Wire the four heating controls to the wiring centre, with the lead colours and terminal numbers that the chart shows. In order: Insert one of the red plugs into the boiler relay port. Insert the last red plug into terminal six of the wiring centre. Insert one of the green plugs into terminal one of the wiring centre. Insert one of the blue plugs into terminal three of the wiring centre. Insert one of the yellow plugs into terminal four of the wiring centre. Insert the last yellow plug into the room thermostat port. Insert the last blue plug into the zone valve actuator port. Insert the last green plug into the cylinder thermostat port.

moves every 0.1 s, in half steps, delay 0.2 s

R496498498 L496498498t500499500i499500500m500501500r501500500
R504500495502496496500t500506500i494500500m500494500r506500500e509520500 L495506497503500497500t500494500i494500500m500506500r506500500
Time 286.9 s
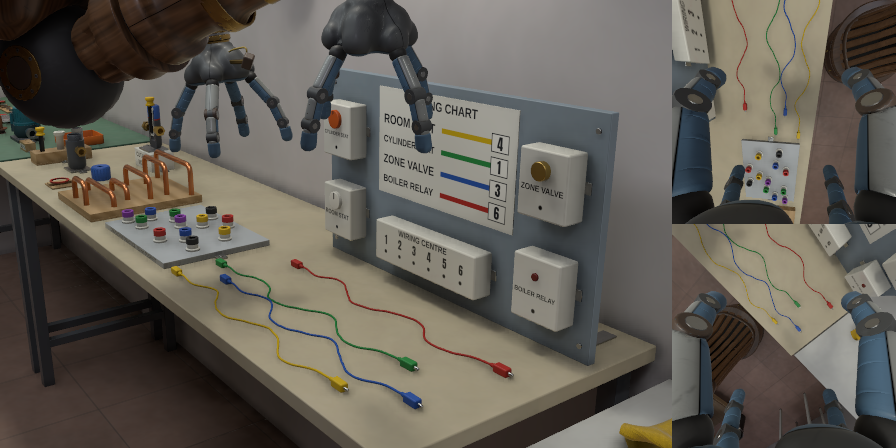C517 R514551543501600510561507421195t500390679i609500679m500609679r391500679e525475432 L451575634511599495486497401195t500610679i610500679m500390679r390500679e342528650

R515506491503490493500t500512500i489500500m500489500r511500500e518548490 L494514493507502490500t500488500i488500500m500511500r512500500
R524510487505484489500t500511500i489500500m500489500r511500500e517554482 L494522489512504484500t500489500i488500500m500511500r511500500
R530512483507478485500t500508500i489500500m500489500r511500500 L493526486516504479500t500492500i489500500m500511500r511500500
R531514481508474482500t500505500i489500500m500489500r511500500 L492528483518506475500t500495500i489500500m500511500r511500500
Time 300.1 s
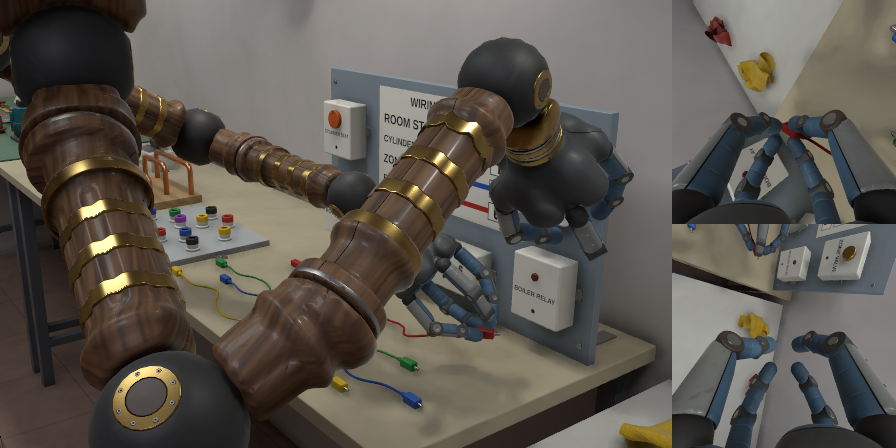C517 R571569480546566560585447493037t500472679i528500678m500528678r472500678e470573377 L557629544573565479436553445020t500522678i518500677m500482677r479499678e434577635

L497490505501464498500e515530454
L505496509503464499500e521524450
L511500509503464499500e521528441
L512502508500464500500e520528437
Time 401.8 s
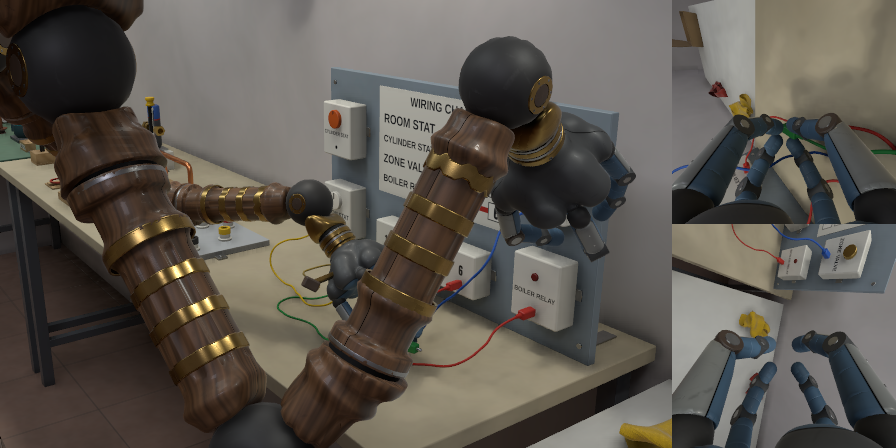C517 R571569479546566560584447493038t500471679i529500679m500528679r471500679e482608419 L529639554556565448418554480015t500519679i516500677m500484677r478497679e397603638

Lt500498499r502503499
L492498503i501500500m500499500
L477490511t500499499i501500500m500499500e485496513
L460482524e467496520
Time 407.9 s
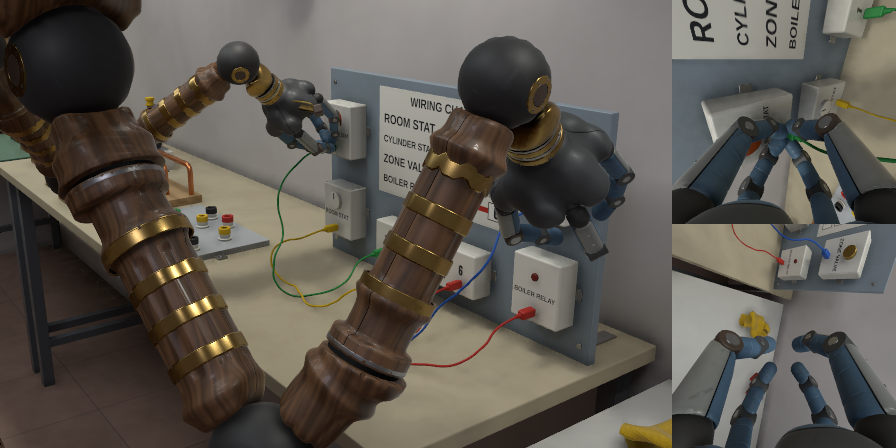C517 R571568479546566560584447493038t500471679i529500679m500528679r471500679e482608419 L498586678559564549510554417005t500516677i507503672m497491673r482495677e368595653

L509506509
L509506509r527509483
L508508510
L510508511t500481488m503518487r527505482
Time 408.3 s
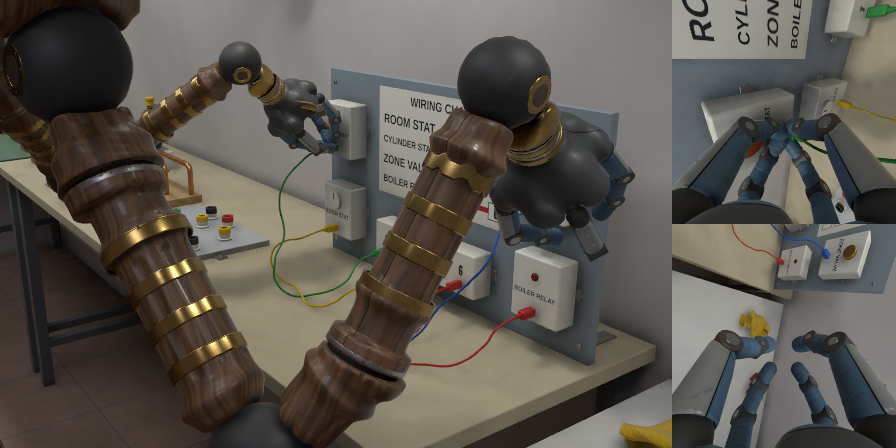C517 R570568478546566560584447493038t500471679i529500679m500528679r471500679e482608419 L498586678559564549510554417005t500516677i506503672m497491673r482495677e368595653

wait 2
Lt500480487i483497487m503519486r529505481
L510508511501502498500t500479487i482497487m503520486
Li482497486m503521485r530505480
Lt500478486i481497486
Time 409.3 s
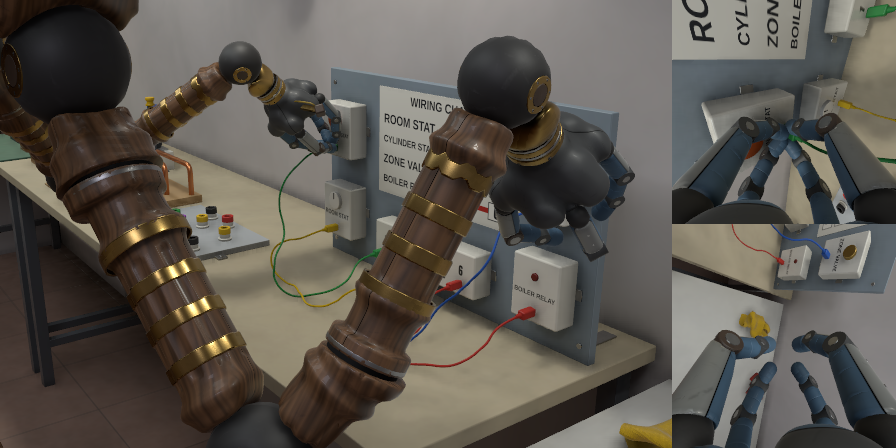C517 R571569479546566560584447493038t500471679i529500679m500528679r471500679e482608419 L498586678560564548509554417006t500516677i506503672m497491672r482494677e368595653

L495500497t500502500i501500500m500498500r499501500
L491500496t500502500i502500500m500498500r499501500e495498502
L486498491t500506500i508499501m500493501r494503500
L481494489t500508501i515498504m502488504r490505501
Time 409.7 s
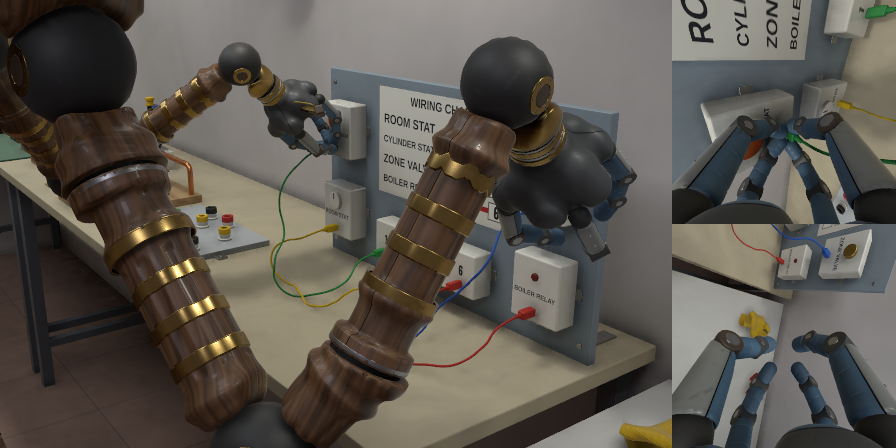C517 R571569479546566560584447493038t500471679i529500679m500528679r471500679e482608419 L498586678560564548509554417011t500519678i508503672m497489673r479493677e367596653

L476492485t500503501i511498504m502492504r495505501
L468492479t500506501i513499504m502488504r493503501
L457490474t500511500i515499503m501485502r490502501e479508493
L447484467t500514500i517499502m501483501r487501500e475506493
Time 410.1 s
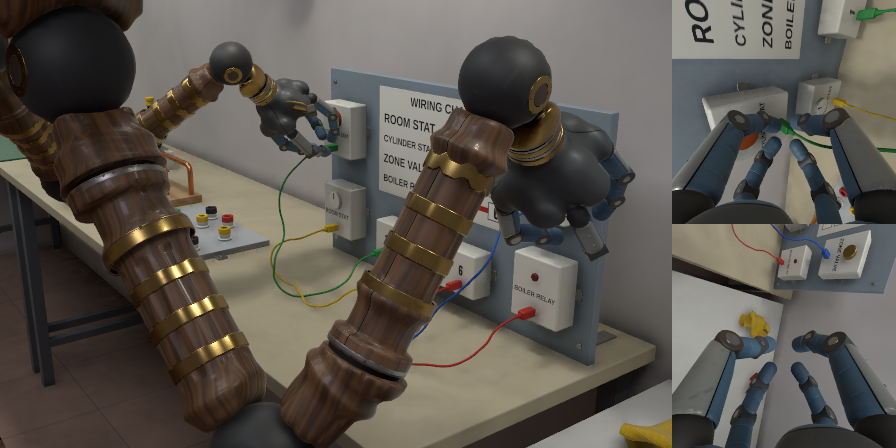C517 R571569479546566560584447493038t500471679i529500679m500528679r471500679e482608419 L493585674560564549510555417029t500526679i522501676m499478677r472499678e364597651

L439480461m501488501r492501500e474508490
L438476458i507500501e477506492
L442472462e484502497
L451474468e489498499
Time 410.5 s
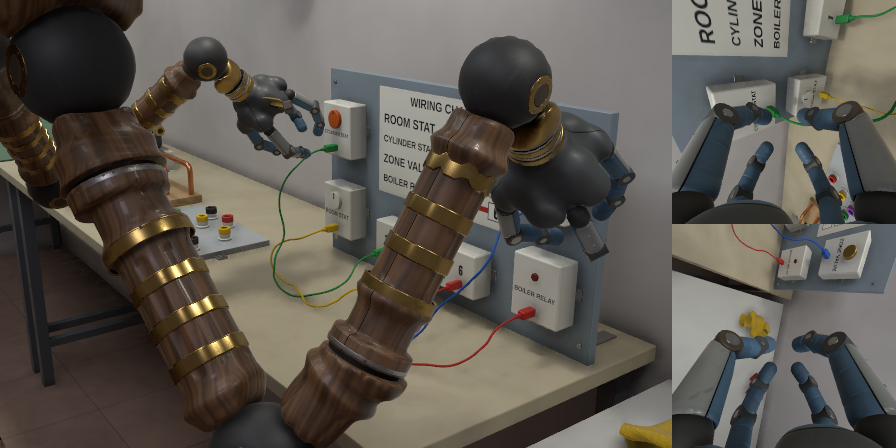C517 R571568479546566560584447493038t500471679i529500679m500528679r471500679e482608419 L481581666560563549510555417058t500539679i538500678m500462678r461500678e358600649

L459476474i501500500e495496502
L469480481e498494504
L475486486e500494504
L486492491e502494505
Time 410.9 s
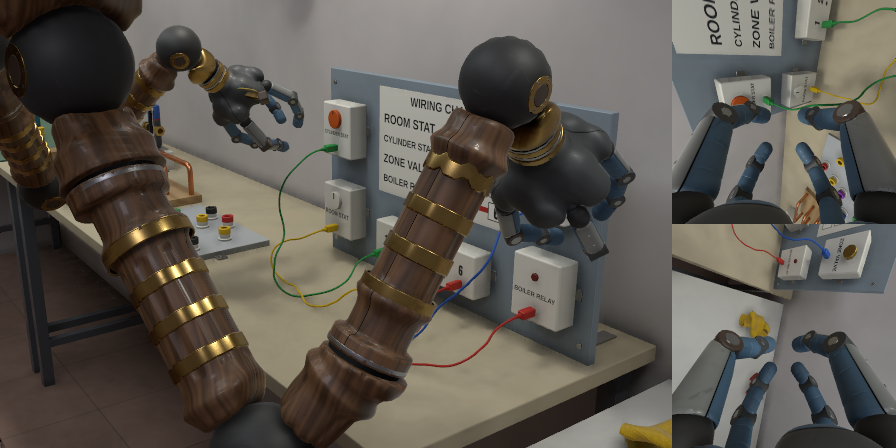C517 R571569479546566560584447493038t500471679i529500679m500528679r471500679e482608419 L472576660560563549510555417059t500540679i539500679m500461679r461500678e355600648

L495496497e503496503
hold
hold
hold
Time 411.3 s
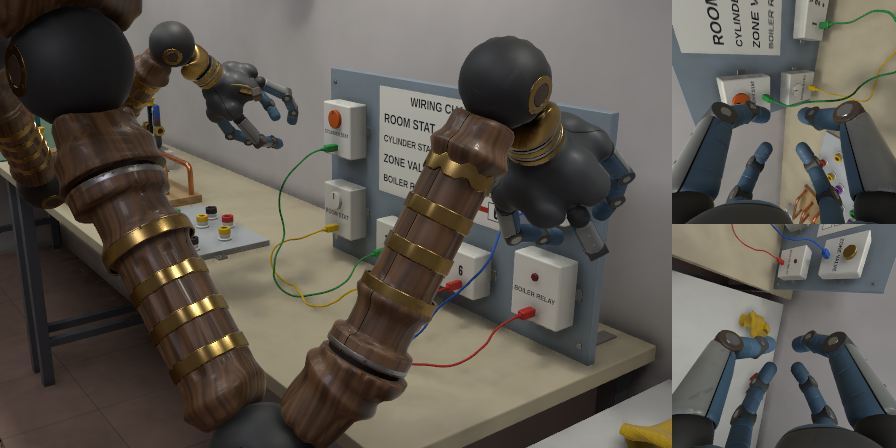C517 R571569479546566560584447493038t500471679i529500679m500528679r471500679e482608419 L471575659560564549510554417059t500540679i540500679m500461679r461500678e355599649

hold
hold
hold
hold
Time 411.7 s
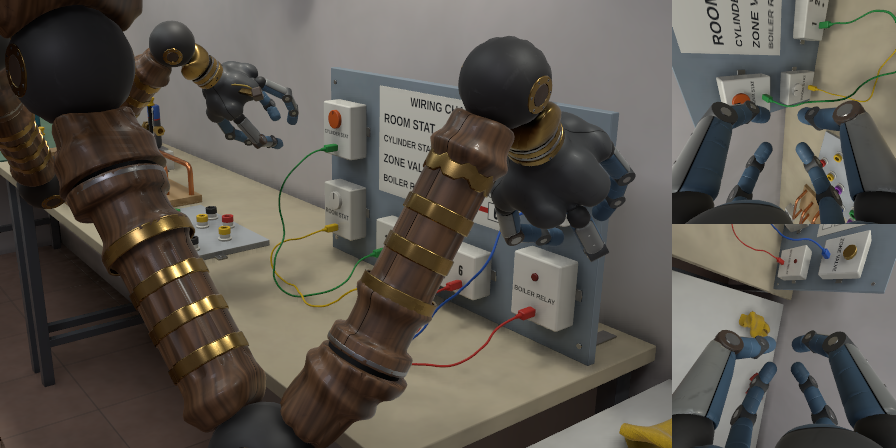C517 R571569479546566560584447493038t500471679i529500679m500528679r471500679e482608419 L471575659560564548510554417059t500540679i540500679m500461679r461500678e355599649

hold
hold
hold
hold
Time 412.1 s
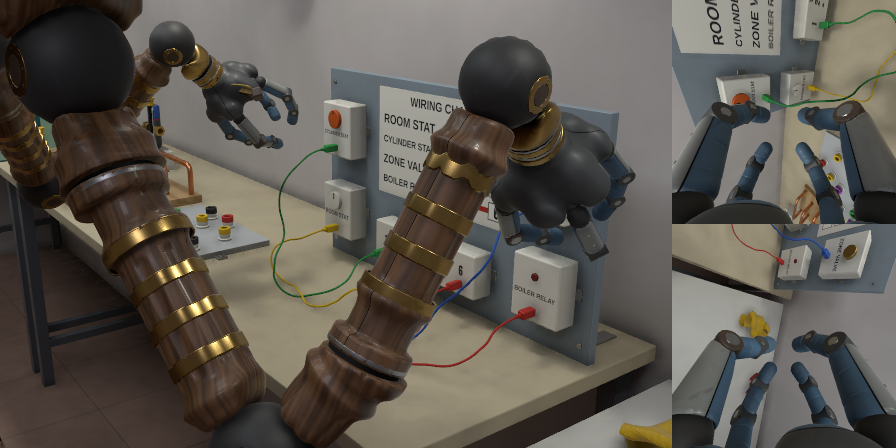C517 R571569479546566560584447493038t500471679i529500679m500528679r471500679e482608419 L471575659560564548510554417059t500540679i540500679m500461679r461500678e355599649

done
